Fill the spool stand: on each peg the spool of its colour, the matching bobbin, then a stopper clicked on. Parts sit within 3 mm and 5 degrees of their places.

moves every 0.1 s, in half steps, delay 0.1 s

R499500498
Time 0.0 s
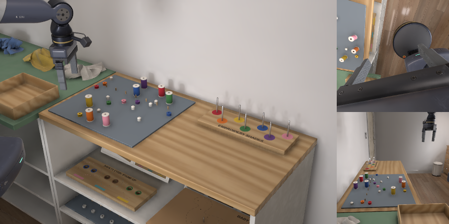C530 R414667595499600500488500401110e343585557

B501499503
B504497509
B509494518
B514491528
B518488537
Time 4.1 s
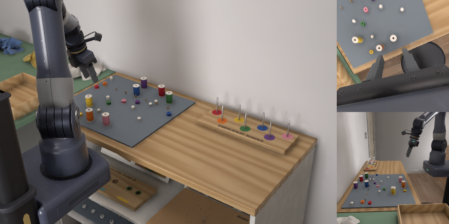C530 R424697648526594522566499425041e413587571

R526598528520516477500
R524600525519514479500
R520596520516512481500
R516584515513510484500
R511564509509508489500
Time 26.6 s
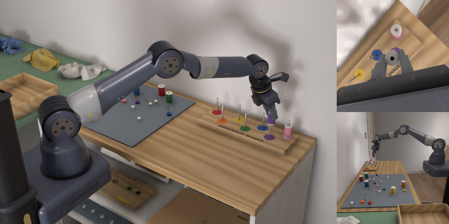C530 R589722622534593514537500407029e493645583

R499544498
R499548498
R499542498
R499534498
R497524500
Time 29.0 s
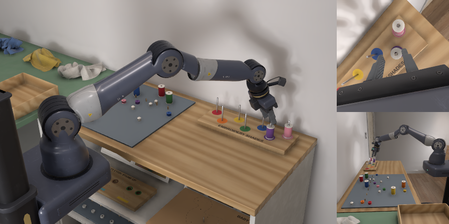C530 R585722625535593516540501408041e490639584

R414478563499482498500
R408484565499480498500
R407488567502480499500
R407492567503482500500
R407496567500482500500
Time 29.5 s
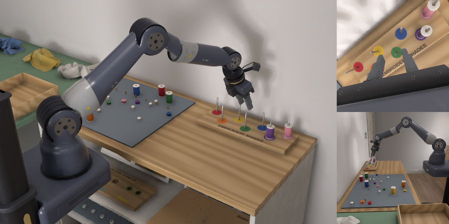C530 R562718642533592521554500416041e478624591

R407498567500482500500
R410498564500482500500
R408498565502480499500
R407502567503480500500
R407502567501480502500
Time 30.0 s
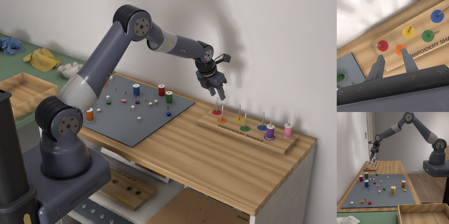C530 R540718658530592526567499426041e468619596

R407504567500482500500
R408504565502482499500
R410504564502482499500
R410506564501480502500
R410506564501480502500
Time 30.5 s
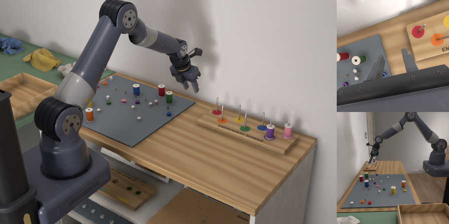C530 R512720678525591532580499440041e455616606

R410508564502482499500
R407510564502482499500
R407510564501482502500
R410510564501482502500
R410512564503480500500
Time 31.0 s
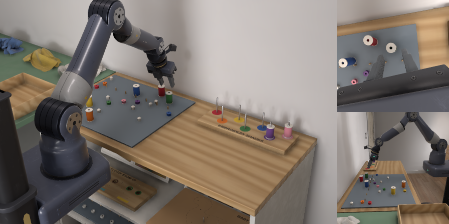C530 R490722693519591536588500453041e447618613

R410514561503480500500
R411514563503482500500
R419518556500484500500
R428518548500486500500
R448518534503490500500
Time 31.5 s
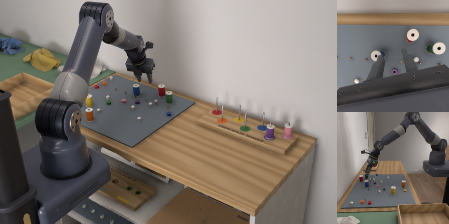C530 R466727711513591539595500469041e438624622

R464516523503492500500
R481510511
R493504504500498500500
R499502498
hold
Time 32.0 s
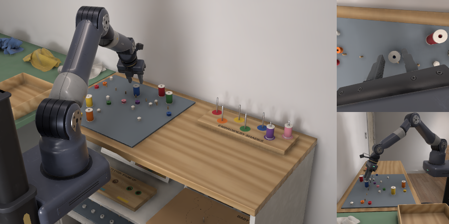C530 R457731717511591541597500475041e434628626

hold
hold
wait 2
R503496495
hold
hold
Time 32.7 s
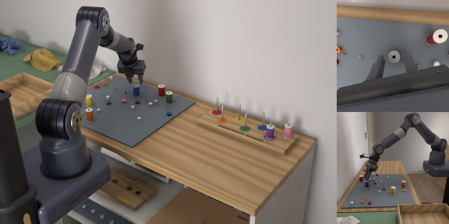C530 R457731716511591541597500475041e434628626

hold
R500504497
R500512497
R500522497
R500528497
R500528497
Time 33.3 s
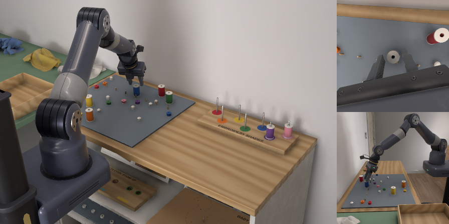C530 R457734716511591541597500475041e435631628

R500522497
R499514498
R499508498
hold
hold
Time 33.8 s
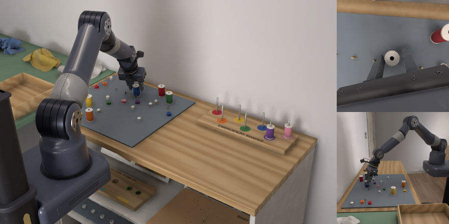C530 R457739716511591541597500475041e435633629

R500496497500500500484
hold
R500498497
hold
R500498497
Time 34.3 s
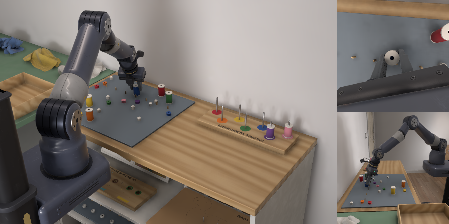C530 R457739716511591541597500475029e435633629

R500494497500500500495
R502486496
R503470495
R509456492501502502500
R534452479500506500500
R561456461500512500500
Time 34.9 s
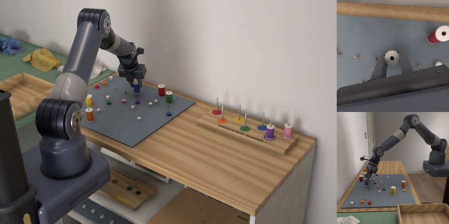C530 R459733715511591541596500474028e436628625

R582462448500516500500
R592466442500518500500
R597470438500518500500
R597474438500518500500
R599478437500518500500
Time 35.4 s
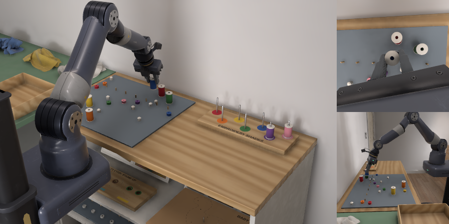C530 R482724702517591539591501459028e446620616

R599478437500518500500
R599480437499520498500
R599480437499520498500
R597482438500518500500
R597484438502518499500
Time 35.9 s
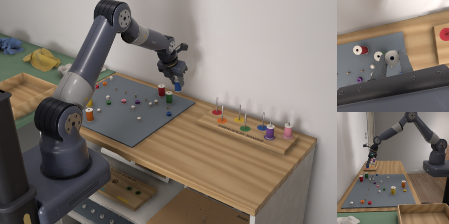C530 R509719686523591535583500444028e456618607

R599486437502520499500
R597486438500520500500
R597486438499518498500
R599486434499518498500
R596488436500520500500
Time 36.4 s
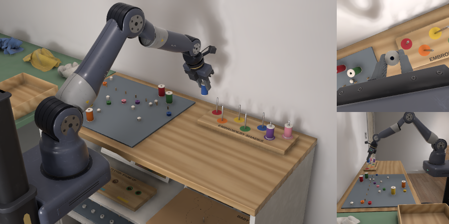C530 R536715669529591530572500431028e467620600

R597490438500520500500
R599490437500520500500
R596492436500518500500
R596494436500518497500
R594496438500518497500
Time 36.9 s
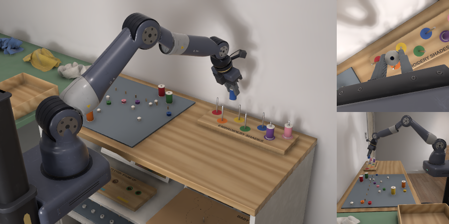C530 R562713653533591525559501419028e480629594

R590498442500518500500
R579502448500516500500
R560508459499512498500
R542508472500508497500
R522508486
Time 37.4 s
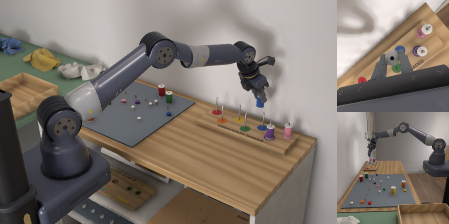C530 R583714640537591519547500412028e490643590

R508504493500502500500
R499502498
hold
hold
hold
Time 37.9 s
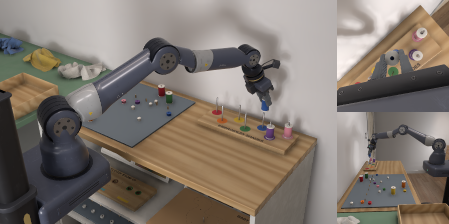C530 R586716639537591519545500411028e490644589

hold
hold
R496498501
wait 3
R497506500
R497512500
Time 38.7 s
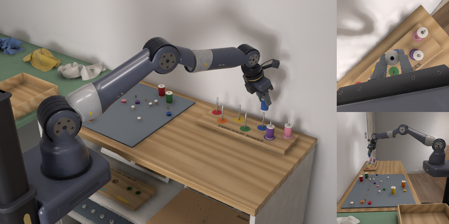C530 R585716639537591519545500411028e490644590

R497514500
R499512498
R499514498
R499516498
R499526498
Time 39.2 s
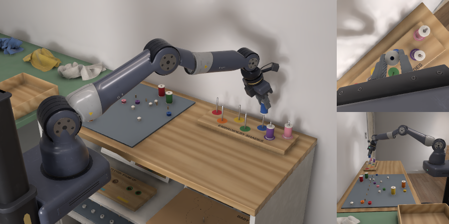C530 R585719639537591519545500411028e491646590

R499536498
R499542498
R497546500
R497544500
R499534498
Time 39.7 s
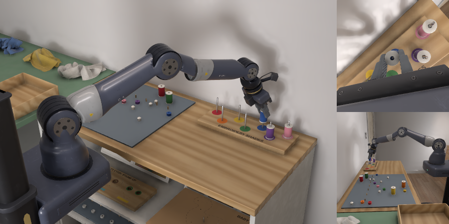C530 R585730639537591519545500411028e492650591

R499524498
R499514498
hold
hold
R499498498
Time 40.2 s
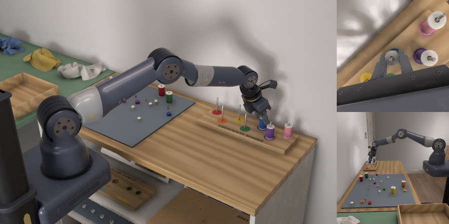C530 R585736639537591519545500411028e493654591

hold
R499498498500500500513
hold
hold
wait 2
R497492500
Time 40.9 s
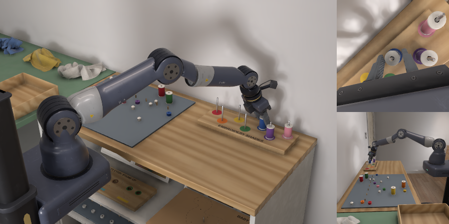C530 R585736639537591519545500411041e493654591

R497484500
R497464500
R494446502
R475434516500496500500
R448438531498490504500
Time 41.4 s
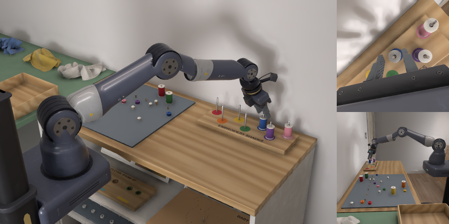C530 R583726641537591519546500411041e490646591

R425450548497486505500
R410468558495484507500
R401482563495482507500
R403488562497482508500
R403494562497482508500
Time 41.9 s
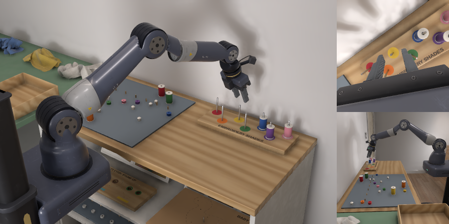C530 R559718656529593521559500419041e479632597

R403500562495480507500
R403504562495480507500
R403506562495482507500
R403508562494482505500
R403512562494482505500
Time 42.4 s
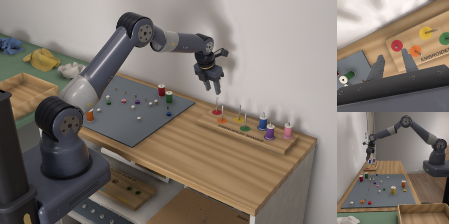C530 R533719673520596520572500431041e468627606

R403514562495482507500
R403516559495482507500
R403520559494482505500
R406522559494482505500
R415524554495484504500
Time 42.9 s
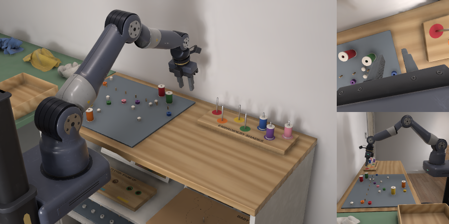C530 R510724687513598518582500443041e460628614

R426526545495486504500
R444526533497488503500
R463522521497492503500
R482514510
R493506504
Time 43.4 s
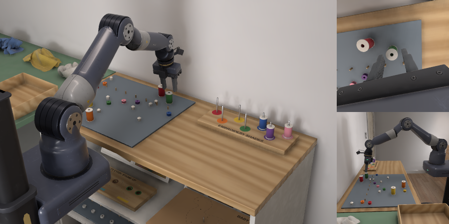C530 R494731697508599515588500452041e454634622

R499502498
hold
hold
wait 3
R502498496
hold
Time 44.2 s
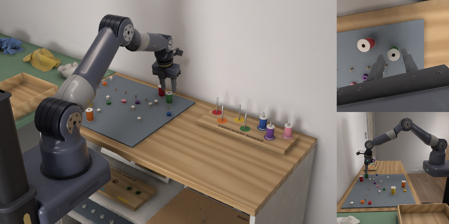C530 R494731697508599515588500452041e453635622

hold
hold
R499504498
R499512498
R499522498
R500526497
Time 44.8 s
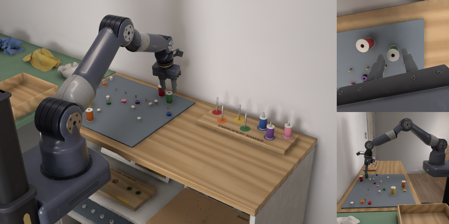C530 R494734697508599515588500452041e454636623

R500526497
R500524497
R499516498
R500506500
hold
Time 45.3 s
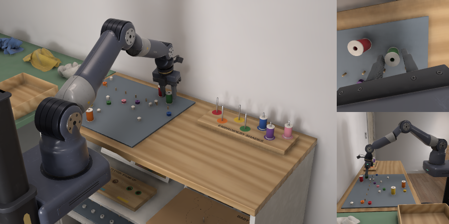C530 R494740697508599515588500452041e454639624

hold
R500498497500500500484
hold
hold
hold
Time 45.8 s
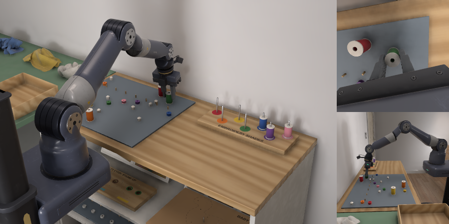C530 R494740697508599515588500452029e454639624

hold
R500494497502500499496
R502488496
R508472491500502500500
R521458482498504501500
R543452464501508502500
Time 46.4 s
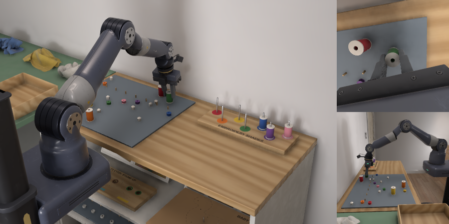C530 R495736696509598515587500451028e455636622

R561452448501512502500
R573456438500516500500
R579462432499518498500
R581466431500518500500
R581468431500518500500
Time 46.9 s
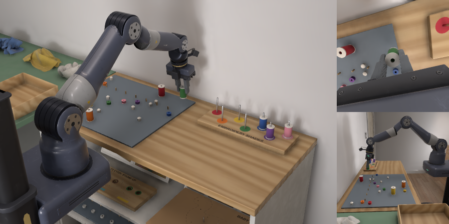C530 R511726684510598514581500441028e461630614

R583472431500518500500
R583474431499518498500
R582476430499518498500
R581476431500518500500
R582480430500518500500
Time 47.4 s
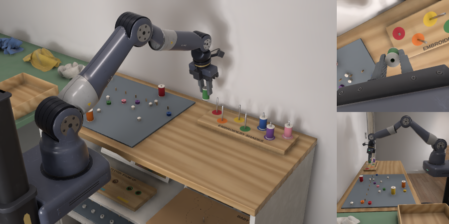C530 R535718664513599512569500427028e472628603

R584482428500518500500
R582484430500518500500
R581488431500518500500
R574492436499518498500
R565498444499516498500
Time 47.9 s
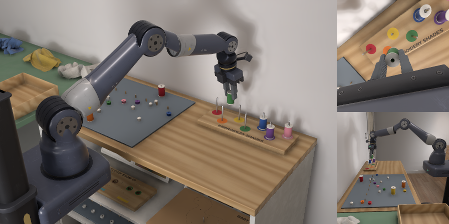C530 R558714646514599510555501417028e483635594

R547504460502510499500
R531510471502506499500
R515508484499504498500
R506504495
R500502500
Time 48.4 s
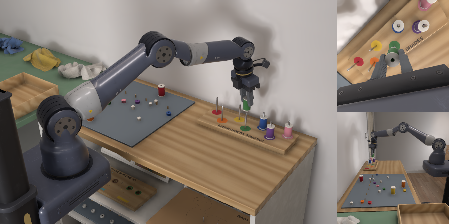C530 R568716638515599508549500413028e487640592

hold
hold
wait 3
R496498498
hold
R497498500
